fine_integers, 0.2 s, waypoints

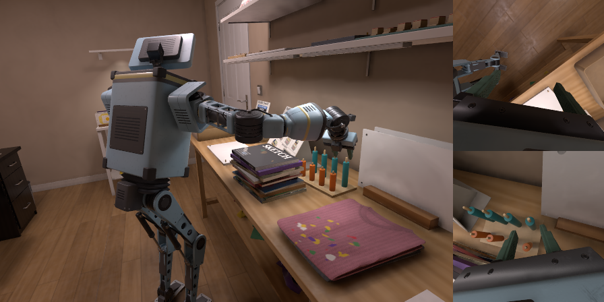R 267 -800 166, 58 -6 -81, -13 -99 -2, 46. L 363 295 296, 2 2 -100, 100 -2 2, 110. Base. Camera -791 -989 535, 77 56 -31, 56 -82 -7
26695,-79993,16616,29664,-1971,9510,4593,36294,29512,29596,22396,21969,462,11000,0,0,0

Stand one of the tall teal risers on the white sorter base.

26967,-80138,15416,29663,-1975,9506,4593,36305,29509,29589,22397,21969,461,11000,-2,2,0
